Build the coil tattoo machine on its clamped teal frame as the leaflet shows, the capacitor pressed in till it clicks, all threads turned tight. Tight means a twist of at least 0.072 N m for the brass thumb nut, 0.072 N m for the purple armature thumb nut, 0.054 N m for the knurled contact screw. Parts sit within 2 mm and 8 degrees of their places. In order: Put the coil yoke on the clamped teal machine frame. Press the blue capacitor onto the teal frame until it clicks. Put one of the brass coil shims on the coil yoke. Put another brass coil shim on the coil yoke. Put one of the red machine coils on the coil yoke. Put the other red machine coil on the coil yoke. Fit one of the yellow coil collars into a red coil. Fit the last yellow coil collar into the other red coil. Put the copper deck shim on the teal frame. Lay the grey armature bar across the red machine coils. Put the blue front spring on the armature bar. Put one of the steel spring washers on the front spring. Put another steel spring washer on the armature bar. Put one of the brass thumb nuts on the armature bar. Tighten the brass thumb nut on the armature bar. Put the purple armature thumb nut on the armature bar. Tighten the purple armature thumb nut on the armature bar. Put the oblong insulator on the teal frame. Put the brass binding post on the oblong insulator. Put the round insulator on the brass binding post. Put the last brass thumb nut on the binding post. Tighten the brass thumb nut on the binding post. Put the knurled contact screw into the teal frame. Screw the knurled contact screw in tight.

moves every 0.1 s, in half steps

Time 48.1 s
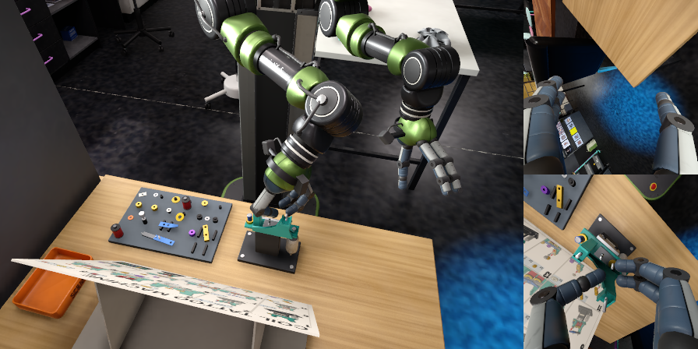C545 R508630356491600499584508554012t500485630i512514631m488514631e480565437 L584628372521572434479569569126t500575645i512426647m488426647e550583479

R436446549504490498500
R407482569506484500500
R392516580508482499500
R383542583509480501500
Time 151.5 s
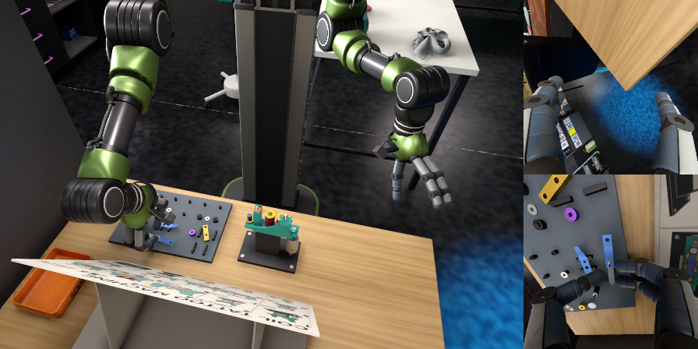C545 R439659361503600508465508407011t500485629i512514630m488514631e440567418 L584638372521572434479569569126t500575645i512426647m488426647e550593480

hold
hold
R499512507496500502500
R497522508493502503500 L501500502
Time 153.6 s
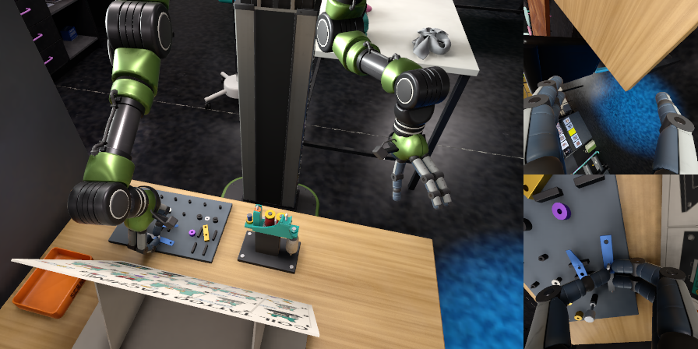C545 R439664362502600504465505407002t500491628i512510630m488509631e440568419 L584638372521572434479569569126t500575645i512426647m488426647e550593479

R500480504e501480497 L501482502e501482497
R500462504e501462497 L501464502e501464497
R501446502e501448497 L499448503e501452497
R502444504e500442496 L499446503e501446497
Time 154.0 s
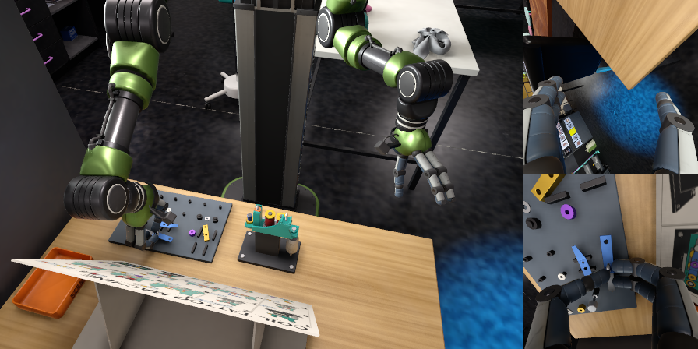C545 R439659362502600504465505407002t500491629i512510630m488509630e440564419 L584633372521572434479570569126t500575645i512426647m488426647e550589479

R502452504e500448494 L499454503e501454497
R500470504e500464494 L499472503e501470497
R499486503
hold
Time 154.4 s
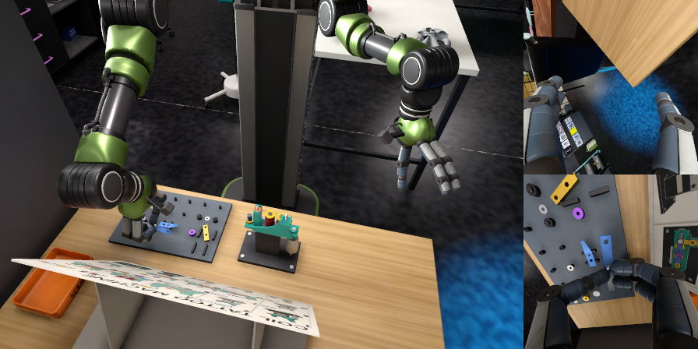C545 R439654362502600504465505407002t500491629i512510630m488509630e440557419 L584628372521572434479569569126t500575645i512426647m488426647e550583479

hold
hold
hold
R514490503489480500500
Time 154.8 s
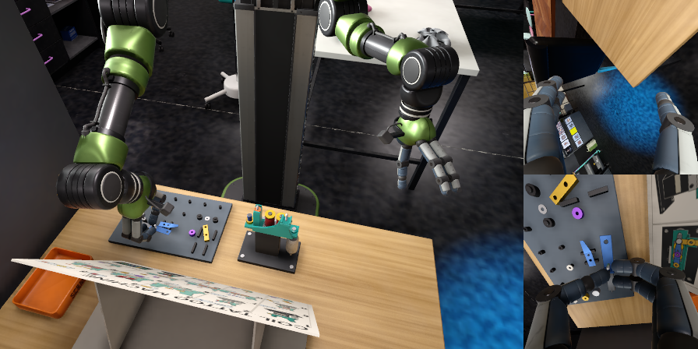C545 R439653362502600504465505407002t500491629i512510630m488509630e440557419 L584628372521572434479569569126t500575645i512426647m488426647e550583480

R529482501481460501500 L501498502
R541476505470442502500
R549470503464428502500
R555468503459416500500
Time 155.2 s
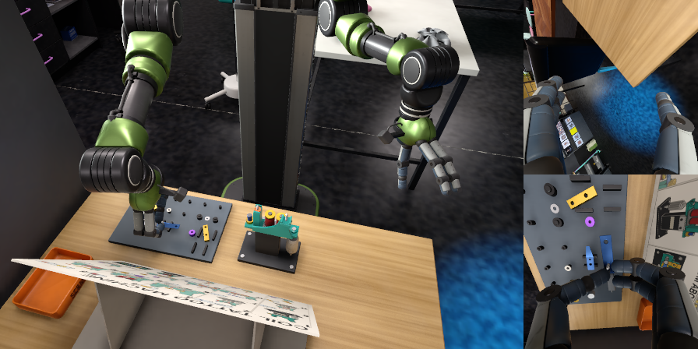C545 R443651361502600493487493401002t500491629i512510630m488509630e445568432 L584628372521572434479569569126t500575645i512426647m488426647e550583479

R561464501462410498500
R566462498468408496500
R571458494475404493500
R576456494484398492500
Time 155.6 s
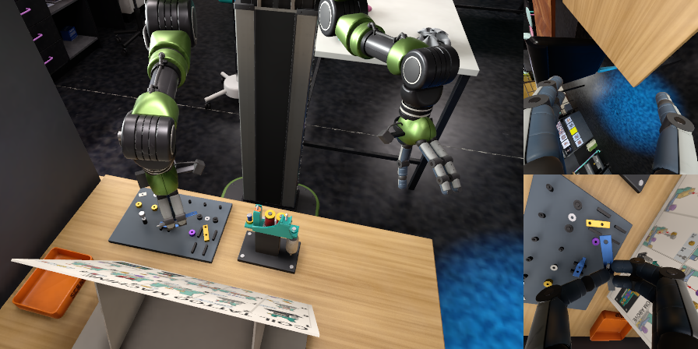C545 R456644360514596475543471414002t500490629i512509630m488509630e450576445 L584628372521572434479570569126t500575645i512426647m488426647e550583479

R577454492488394492500
R577454492492392492500
R577454492496392495500
R579454491497392499500
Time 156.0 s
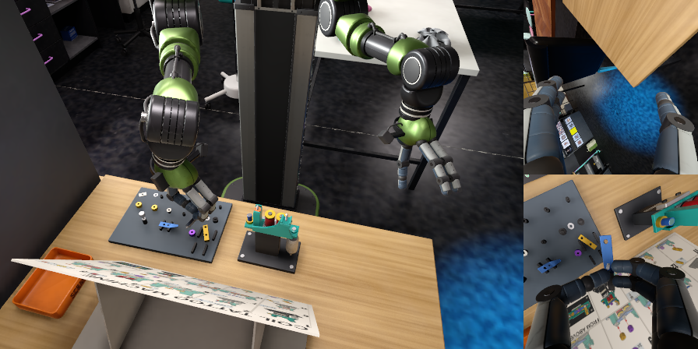C545 R469637359532593484583465456002t500490629i512509630m488509630e453576445 L584628372521572434479569569126t500575645i512426647m488426647e550583479

R579454491499392503500
R579454491498392505500
R579454491498392510500
R579454493497392514500
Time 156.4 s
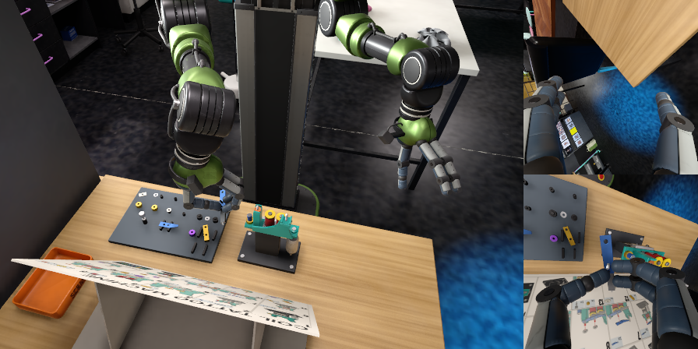C545 R483629357533594505593467514002t500490629i512509630m488509630e459573441 L584628372521572434479569569126t500575645i512426647m488426647e550583479

R579454493492394518500
R580456495487396521500
R578456495475398523500
R574462500468402526500
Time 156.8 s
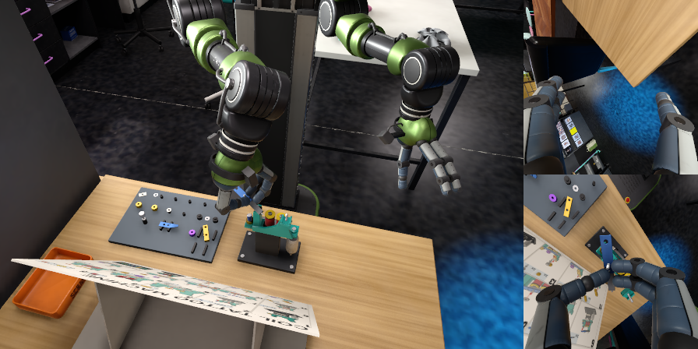C545 R496622356515598514570480568002t500490629i512509630m488509630e466571440 L584628372521572434479569569126t500575645i512426647m488426647e550583479

R565472501461404527500
R555488503462414524500
R540510503474440515500
R527528502
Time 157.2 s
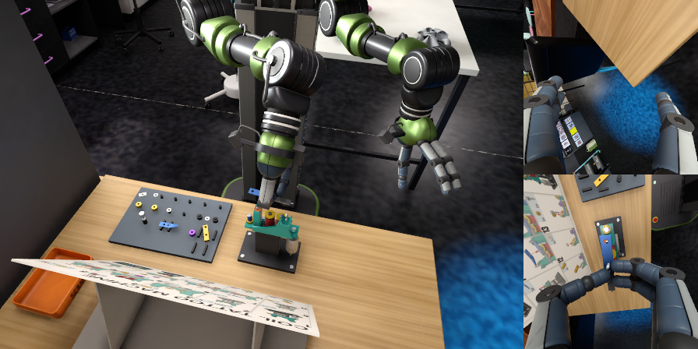C545 R506619355498600497529504596002t500490629i512509630m488509630e469574448 L584628372521572434479569569126t500575645i512426647m488426647e550583479

R513540501494490502500
R504540500
R501526502
R499512503499500498500
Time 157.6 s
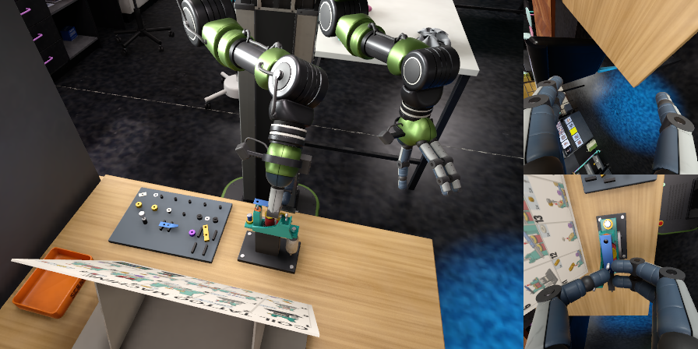C545 R507626355497600494525506597002t500490629i512509630m488509630e469575449 L584628372521572434479569569126t500575645i512426647m488426647e550583479

hold
hold
hold
hold
hold
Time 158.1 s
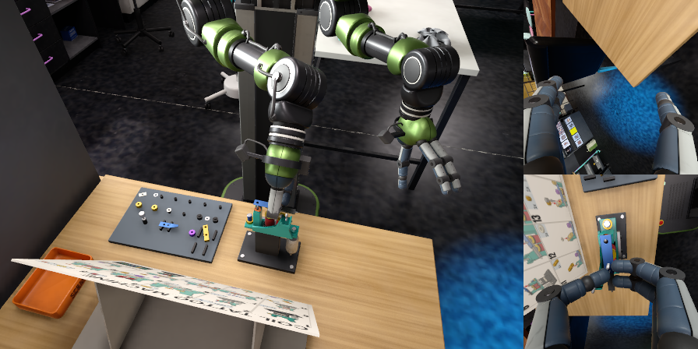C545 R507626355497600494525506597002t500490629i512509630m488509630e469575449 L584628372521572434479569569126t500575645i512426647m488426647e550583479

hold
hold
R498502501
R500504500498500501500
R500506500
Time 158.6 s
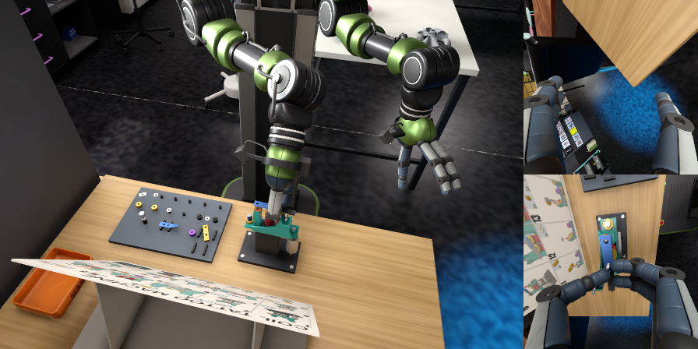C545 R507627355497600494525507597002t500490629i512509630m488509630e469575449 L584628372521572434479569569126t500575645i512426647m488426647e550583479

R500506500
R498506501
R499506503
R497504503
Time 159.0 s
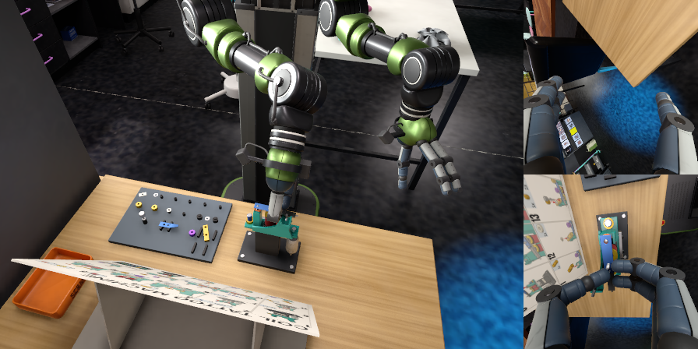C545 R508628354497600494524507597002t500490629i512509630m488509630e469575449 L584628372521572434479569569126t500575645i512426647m488426647e550583479

hold
hold
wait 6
R497504503500498500500
R497510503
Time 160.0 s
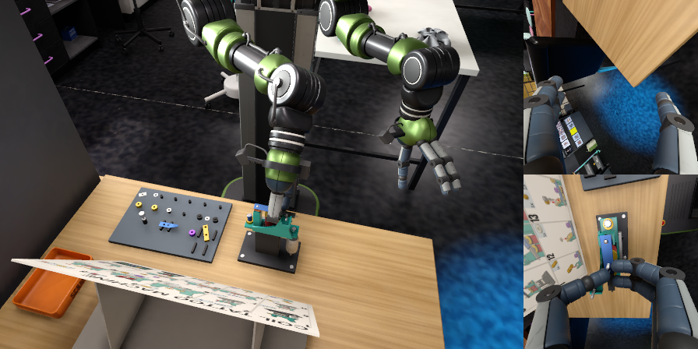C545 R507629355497600494524507597002t500490629i512509630m488509630e469575449 L584628372521572434479569569126t500575645i512426647m488426647e550583479

R497510503500496500500t500501499i500499499m500499499
R499506503t500499500i500501500m500501500
Rt500497500i500502500m500503500
Rt500497501
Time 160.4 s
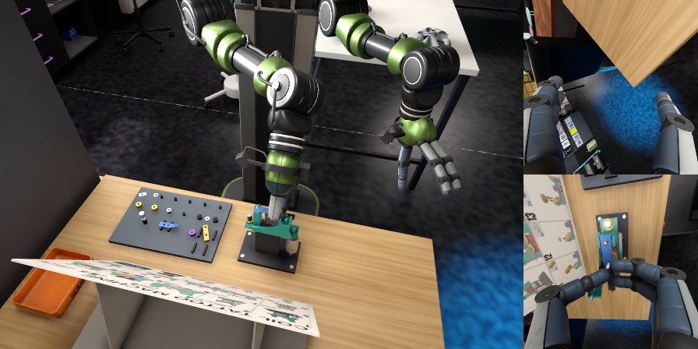C545 R507630355497600494523507597005t500489629i512511630m488510630e468575449 L584628372521572434479569569126t500575645i512426647m488426647e550583479

Rt500497501
hold
R499494503
R499488503
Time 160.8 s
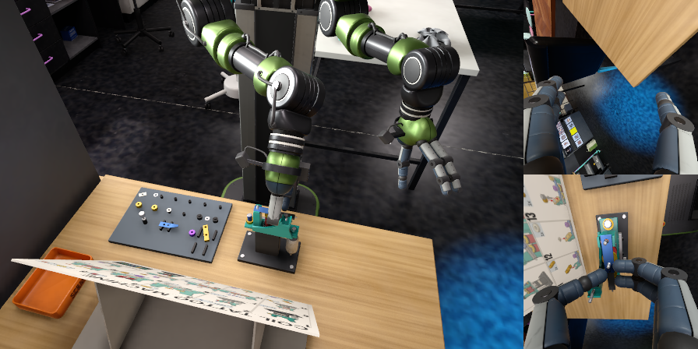C545 R507630355497600494523507597008t500487630i512511630m488512630e468575449 L584628372521572434479569569126t500575645i512426647m488426647e550583479

R499480503
R499476503
hold
R499488503
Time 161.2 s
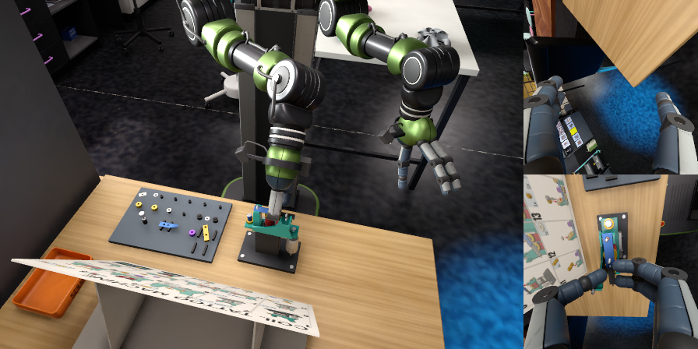C545 R507627355497600494523507597008t500487630i512511630m488512630e468575449 L584628372521572434479569569126t500575645i512426647m488426647e550583479

hold
hold
hold
R487474505t500498500i500502500m500502500
R469458509
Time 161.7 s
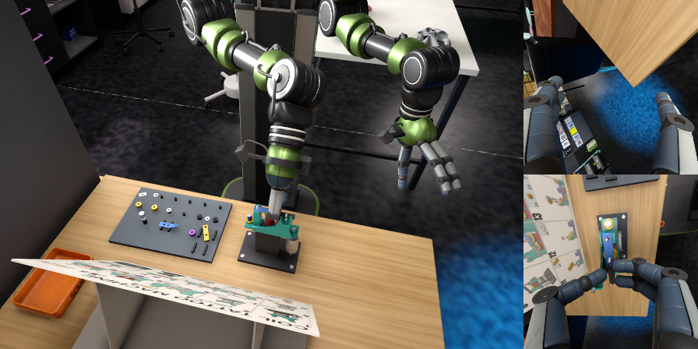C545 R507626355497600494523507597009t500486630i512512630m488512630e468575450 L584628372521572434479569569126t500575645i512426647m488426647e550583479

R432480518499500498500t500499500
R394524527
R371562534501500497500
R361578536
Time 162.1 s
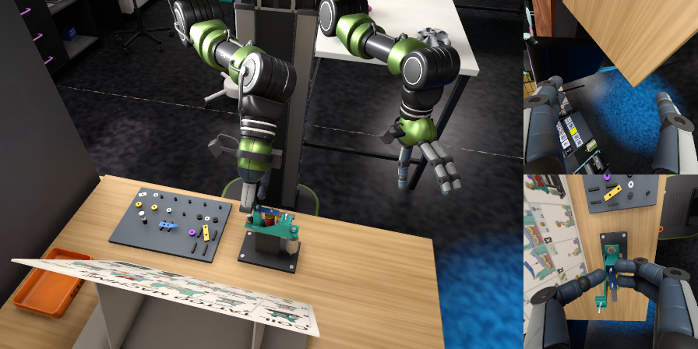C545 R496625357497600494523507597011t500485630i512513630m488514630e461579457 L584628372521572434479569569126t500575645i512426647m488426647e550583479

R362582538502498499500
R363582535
R363582535
R364584537500500500500
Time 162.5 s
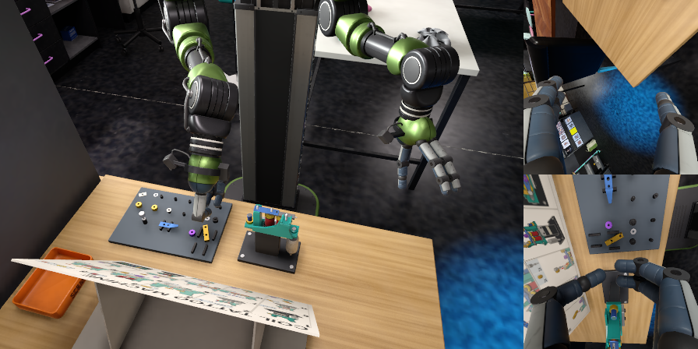C545 R473639363498600495522505597011t500485630i512513630m488514630e452583467 L584628372521572434479569569126t500575645i512426647m488426647e550583479

R366582537
R374578535499500498500
R400566526
R432554520
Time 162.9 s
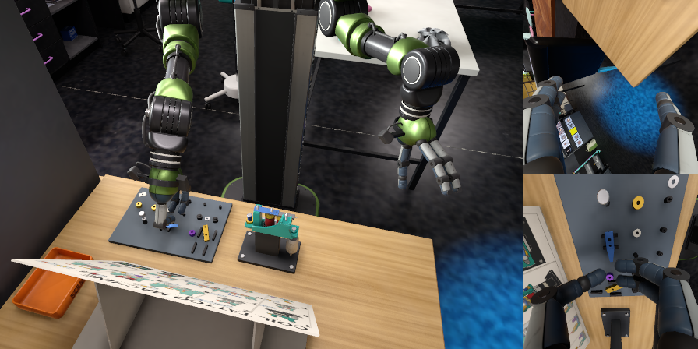C545 R449654369500600495522505597011t500485630i512513630m488514630e448584474 L584628372521572434479569569126t500575645i512426647m488426647e550583479

R465532510
R485516506
hold
hold
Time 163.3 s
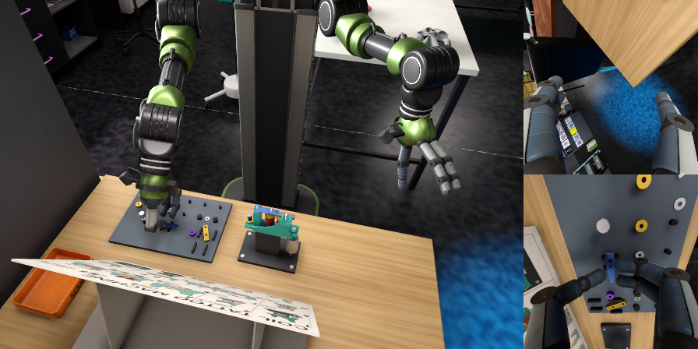C545 R444659370499600495522505597011t500485630i512513630m488514630e447584474 L584628372521572434479569569126t500575645i512426647m488426647e550583479

hold
hold
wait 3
R502498499
hold
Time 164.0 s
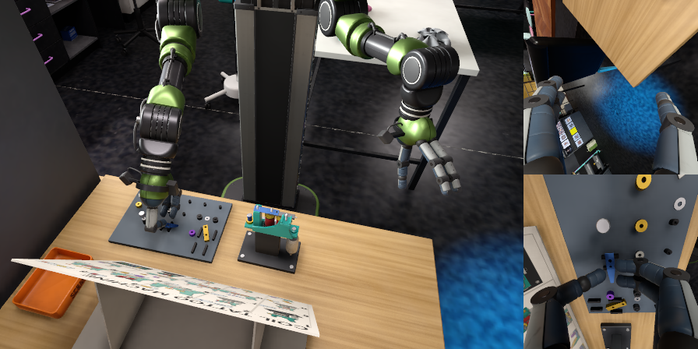C545 R444659370499600495522505597011t500485630i512513630m488514630e447584474 L584628372521572434479569569126t500575645i512426647m488426647e550583479

hold
hold
R501512502500498500500
R502524504503498501500
R502528504
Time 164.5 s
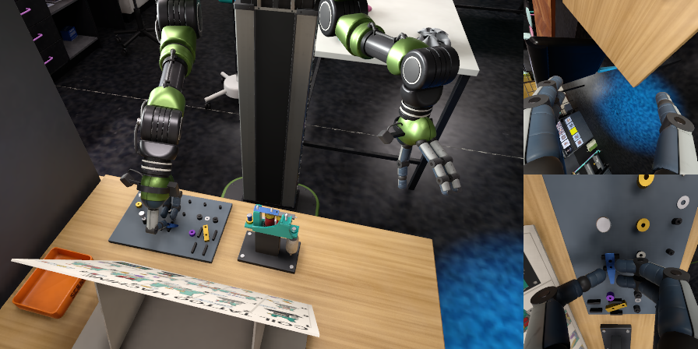C545 R444660370499600495521505598011t500485630i512513630m488514630e447584474 L584628372521572434479569569126t500575645i512426647m488426647e550583479

R501520502
R501512502
R501504502
hold
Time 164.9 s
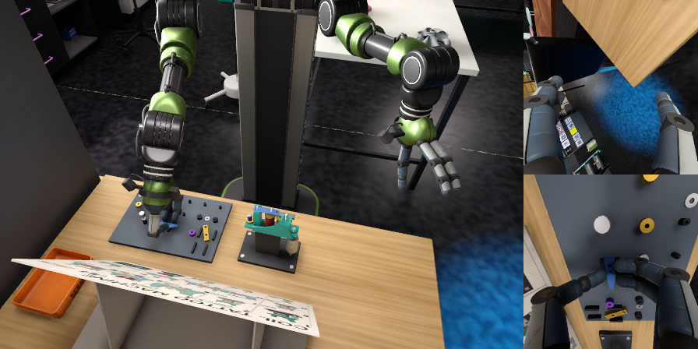C545 R445663370499600496521504598011t500486629i512513630m488514630e447584472 L584628372521572434479569569126t500575645i512426647m488426647e550583479

Rt500504500i500496500m500496500
Ri500495500m500495500
Rt500505500
Rt500504500i500495500m500495500
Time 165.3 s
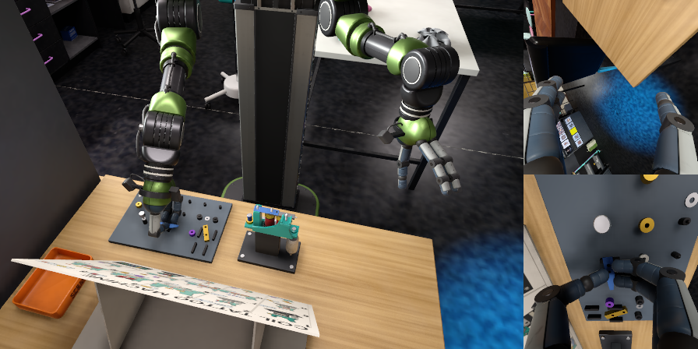C545 R445663370499600496521504598004t500489629i512510631m488510631e447584472 L584628372521572434479569569126t500575645i512426647m488426647e550583479

Rt500501500i500499500m500499500
Rt500502498i500498498m500498498
Rt500503498i500497498m500498498
Rt500504498m500497498
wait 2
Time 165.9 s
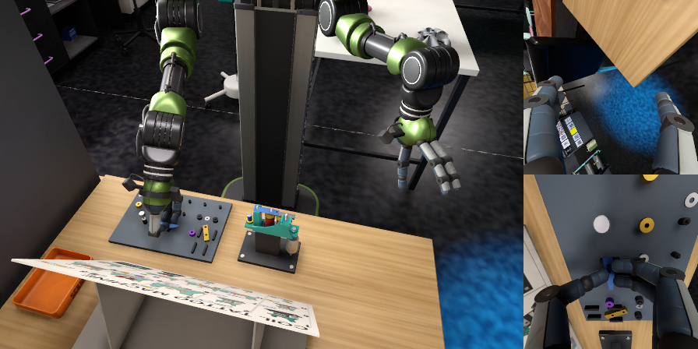C545 R445663370499600496521504598004t500489629i512510631m488510631e447584472 L584628372521572434479569569126t500575645i512426647m488426647e550583479

R499498503
R501488502
R507466501
R518440497
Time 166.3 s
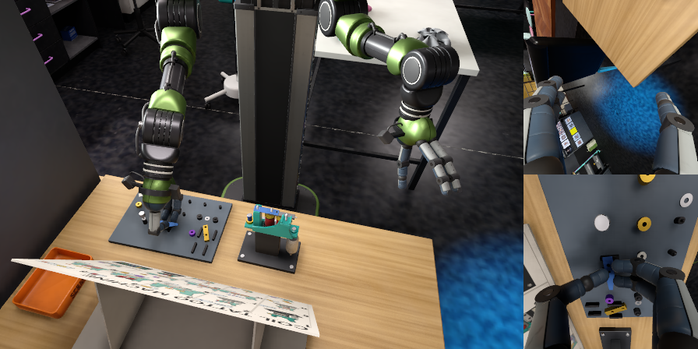C545 R445661370499600496521504598004t500489629i512510631m488510631e447584473 L584628372521572434479569569126t500575645i512426647m488426647e550583479

R550422490
R583414481
R609414476
R621416473500502500500
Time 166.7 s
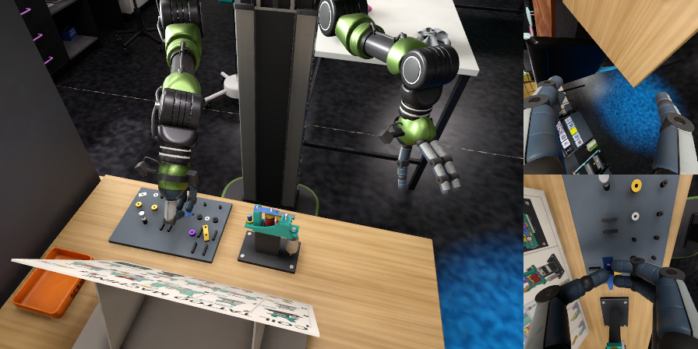C545 R456648367499600496521504598004t500489630i512510631m488510631e449583472 L584628372521572434479570569126t500575645i512426647m488426647e550583479

R625420472501502502500
R627418471
R627418471500502500500
R626418474500502500500
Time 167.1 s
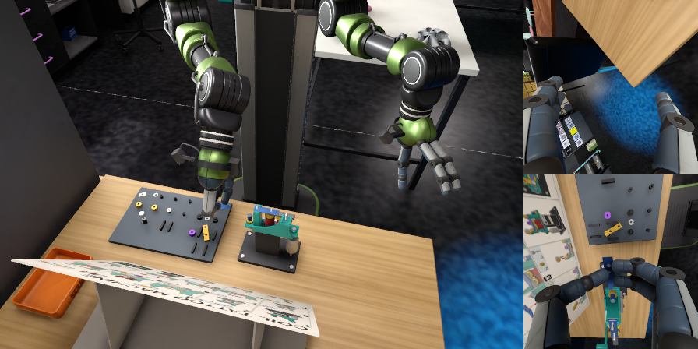C545 R480633362498600496522505597004t500489630i512510631m488510631e454582464 L584628372521572434479569569126t500575645i512426647m488426647e550583479

R626418474
R622422475500502500500
R609438476500502500500
R592460481
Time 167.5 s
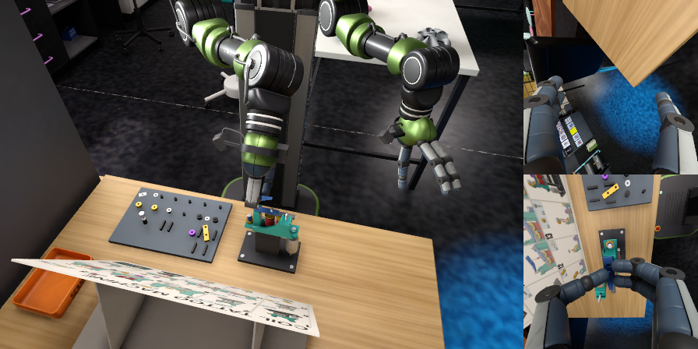C545 R500621357497600496523505597004t500489630i512510631m488510631e464577453 L584628372521572434479569569126t500575645i512426647m488426647e550583479

R564490486
R538516493
R516534498
R505538502
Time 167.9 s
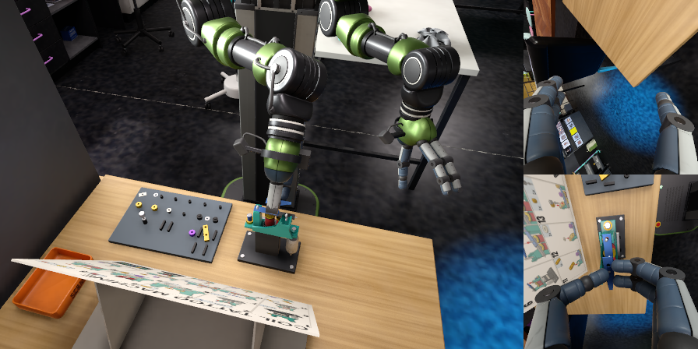C545 R507623355497600496523505597004t500489630i512510631m488510631e468575449 L584628372521572434479569569126t500575645i512426647m488426647e550583479

R501528502
hold
R499504503
hold
hold
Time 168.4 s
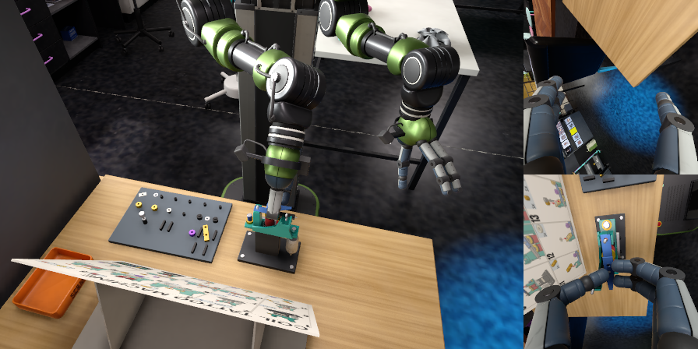C545 R507626355497600496523505597004t500489630i512510631m488510631e468575449 L584628372521572434479569569126t500575645i512426647m488426647e550583479

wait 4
R497498503
hold
hold
hold
R496502502497500503500
R496504502495498504500
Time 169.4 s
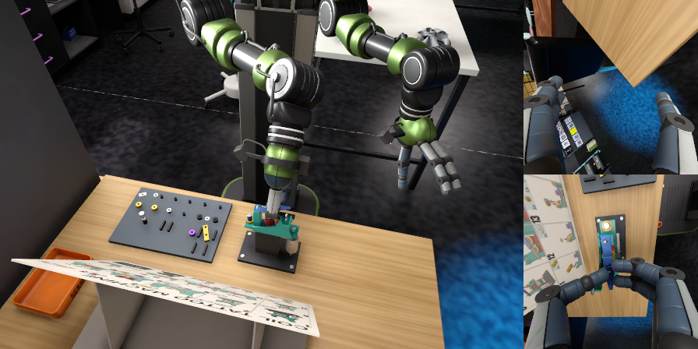C545 R507626355496600495523506597004t500489630i512510631m488510631e468575449 L584628372521572434479569569126t500575645i512426647m488426647e550583479

R496506502495498504500
R499506503496498502500
R499506503
R499506503
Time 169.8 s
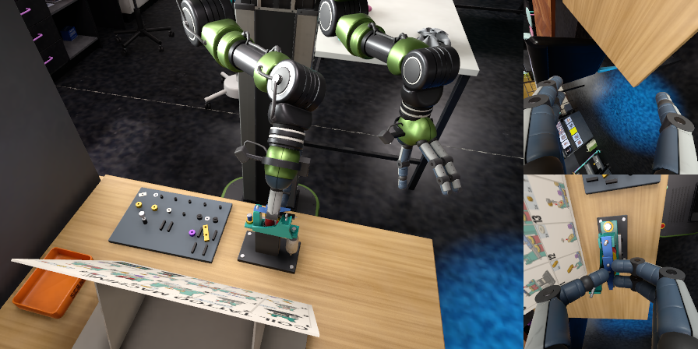C545 R507628355495600493522508597004t500489630i512510631m488510631e468575450 L584628372521572434479569569126t500575645i512426647m488426647e550583479

Rt500505497m500498500
hold
hold
R499504503
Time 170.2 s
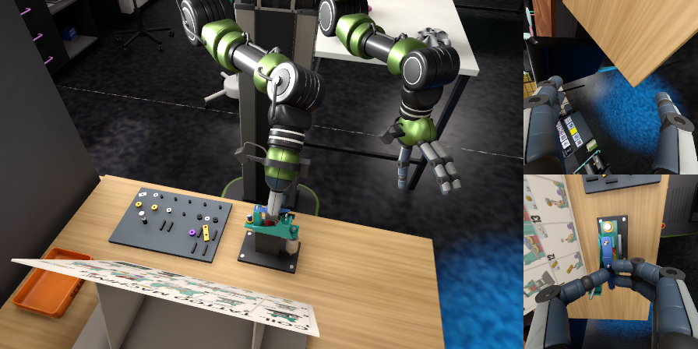C545 R507628355495600493522508597004t500490629i512510631m488510632e468575450 L584628372521572434479569569126t500575645i512426647m488426647e550583479

R497510503500498500500t500503498
Rt500501499i500499499m500499499
Rt500499500i500501500m500501500
Rt500498500i500502500m500502500
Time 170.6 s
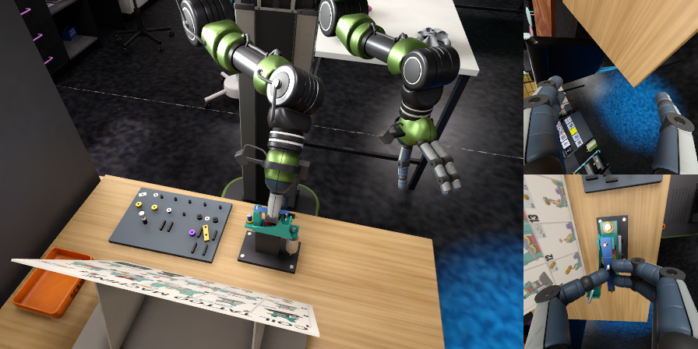C545 R507630355495600493521508597004t500489629i512510631m488510631e468575450 L584628372521572434479569569126t500575645i512426647m488426647e550583479

hold
Rm500502500
hold
R498494501m500500499
R499490503
